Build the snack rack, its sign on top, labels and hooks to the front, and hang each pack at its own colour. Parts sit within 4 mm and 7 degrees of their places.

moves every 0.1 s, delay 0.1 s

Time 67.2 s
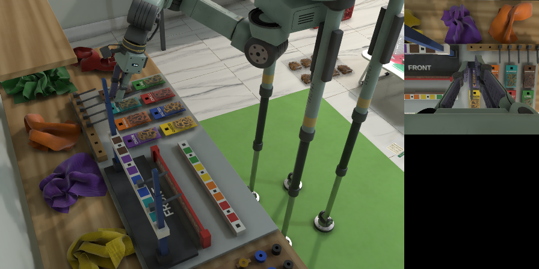C543 R438683495464592482456500590013e473653593

R524484463
R522489460500500499500
R518494459500500499500
R514499456500500499500
R509503455500500499500
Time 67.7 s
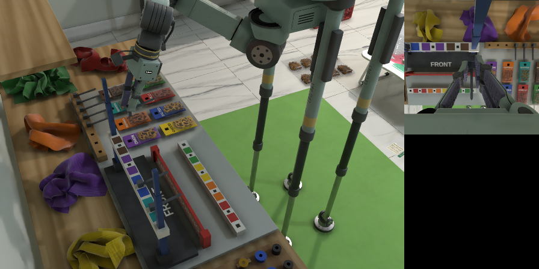C543 R450677474467593484456500590013e469643574

R505508452
R502512452500499499500
R499516453e495509456
R497517458499500499500
R498516472
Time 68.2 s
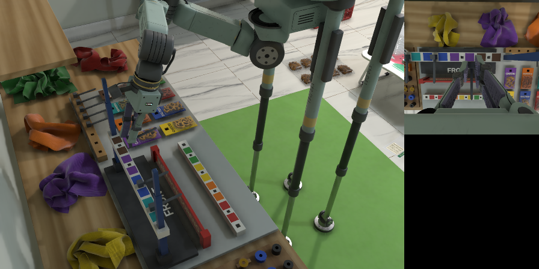C543 R451683448469594485456500590013e466642548

R499513486
R499509495
R499506499
hold
hold
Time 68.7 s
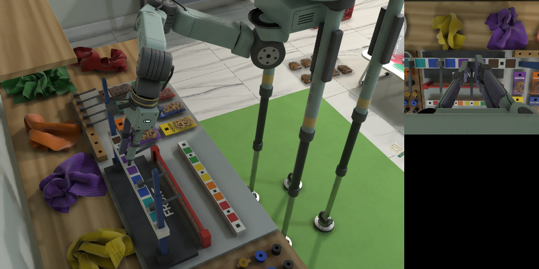C543 R451688442469594484456501590013e465645541

hold
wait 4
R500501500501500500500
hold
R500502500501500500500
R500504500502501501500
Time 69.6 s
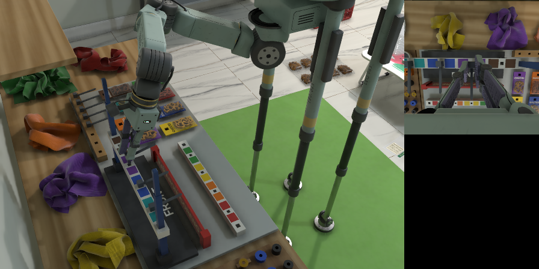C543 R451688442469594485456500590013e465645541

R500505500
R500504500500500500500
R500503500
R500502500
hold
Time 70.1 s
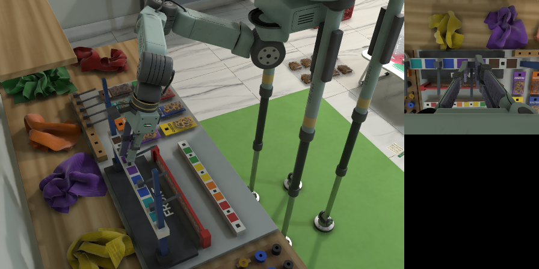C543 R451690442469594486457499590013e465646540

hold
hold
R500502500
R500505500
R500507500
R500508500
